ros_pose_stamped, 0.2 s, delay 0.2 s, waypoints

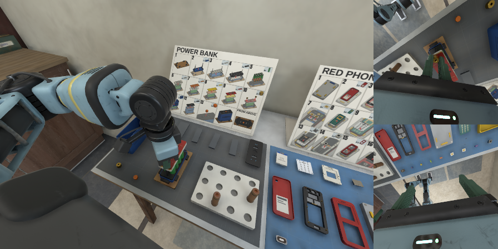R 371 -313 228, 0 0 -100, 0 -100 0, 110. L 387 205 96, 0 0 -100, 63 77 0, 14. Base. Head 28 43. Camera 204 39 464, 64 34 -68, 47 -88 0
right_pose: {position: {x: 0.3714, y: -0.3128, z: 0.2282}, orientation: {x: -1.000, y: 0.001, z: 0.001, w: 0.001}}
right_gripper: {position: 0.1100}
left_pose: {position: {x: 0.3873, y: 0.2054, z: 0.0957}, orientation: {x: 0.336, y: 0.942, z: 0.001, w: 0.000}}
left_gripper: {position: 0.0137}
base: {forward: 0.0000, left: 0.0000, turn_left: 0.000}
head: {pan: 0.490, tilt: 0.751}

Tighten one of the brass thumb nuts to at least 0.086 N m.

right_pose: {position: {x: 0.3713, y: -0.3123, z: 0.2284}, orientation: {x: -1.000, y: 0.001, z: 0.001, w: 0.001}}
left_pose: {position: {x: 0.3864, y: 0.2059, z: 0.0958}, orientation: {x: 0.532, y: 0.847, z: 0.004, w: -0.003}}
left_gripper: {position: 0.0076}
base: {forward: 0.0000, left: -0.0001, turn_left: 0.000}
